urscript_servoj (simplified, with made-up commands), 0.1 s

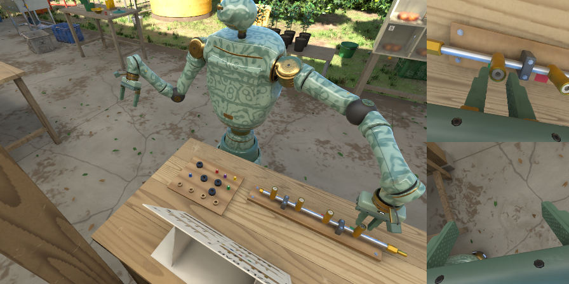R joints 23 19 44 118 132 165 77, 409 -501 143, 48 0 -88, 0 -100 0, 110. L joints 59 79 -55 54 117 -101 11, 387 699 109, 0 0 -100, 11 -99 0, 24. Torso joints 312. Base. Camera 967 521 791, -59 -45 -67, -60 80 0
right: servoj([0.3966, 0.3325, 0.7664, 2.0644, 2.3048, 2.8738, 1.3369])
right: rq_move(0)
left: servoj([1.0316, 1.3809, -0.9526, 0.9426, 2.0496, -1.7560, 0.1834])
left: rq_move(199)
set_torso([0.312])
set_base([0.000, 0.000, 0.0000])

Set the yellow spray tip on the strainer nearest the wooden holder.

left: servoj([1.0579, 1.4079, -0.9416, 0.9963, 2.0689, -1.8137, 0.2416])
set_base([0.000, 0.000, -0.0002])
